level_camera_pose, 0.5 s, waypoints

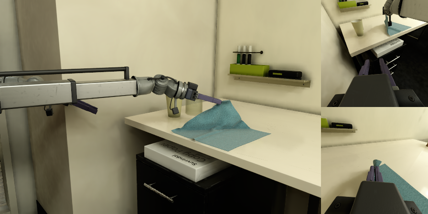R 222 213 1051, 95 29 10, 10 0 -99, 2. L -269 252 1078, 87 46 19, 21 0 -98, 30. Camera 1068, 0 22 98, 100 0 0
R556553513595529510510500401002 L433563519587546519521500402030

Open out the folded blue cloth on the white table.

R555562529579544544548500413005
